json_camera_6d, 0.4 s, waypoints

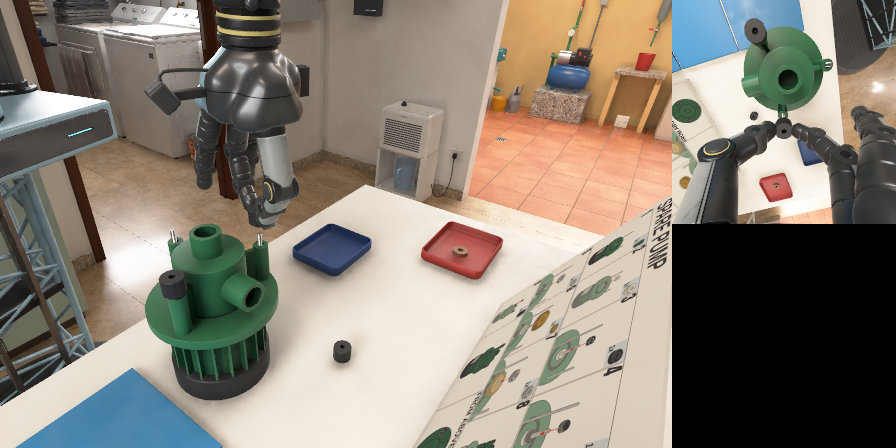R -93 -26 498, -6 84 54, -57 -47 67, 18, tips 0 -22 175, 30 96 176, 0 20 178, -30 94 176. Base. Camera 467, 3 -86 -51
{"arm": {"position": [-0.093, -0.026, 0.498], "rotation": [-0.816, 0.272, -0.509, -0.574, -0.473, 0.668], "gripper": 0.018, "thumb": [0.000, -0.022, 0.175], "index": [0.030, 0.096, 0.176], "middle": [0.000, 0.020, 0.178], "ring": [-0.030, 0.094, 0.176]}, "base": [0.000, 0.000, 0.000]}

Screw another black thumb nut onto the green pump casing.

{"arm": {"position": [-0.096, -0.022, 0.501], "rotation": [-0.798, 0.284, -0.531, -0.599, -0.463, 0.653], "gripper": 0.004, "thumb": [0.000, -0.008, 0.171], "index": [0.030, 0.096, 0.176], "middle": [0.000, -0.001, 0.169], "ring": [-0.030, 0.094, 0.176]}, "base": [0.000, 0.000, 0.000]}
